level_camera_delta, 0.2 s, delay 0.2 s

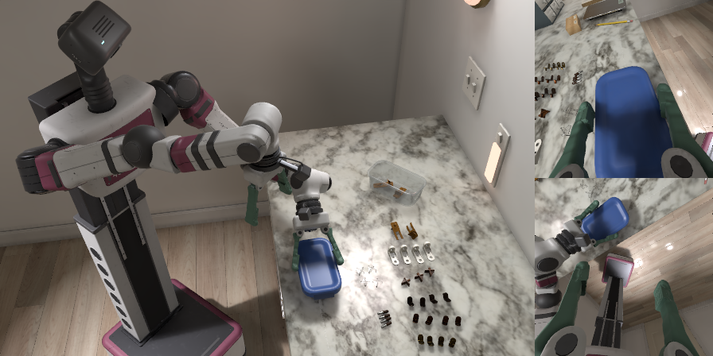R -50 799 799, 0 100 0, -63 0 -77, 100. L 55 1038 821, 10 58 -81, -99 0 -12, 96. Camera 1104, -4 67 74, 100 7 0

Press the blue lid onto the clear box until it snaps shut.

R500500501500500500500 L555475566499482500492
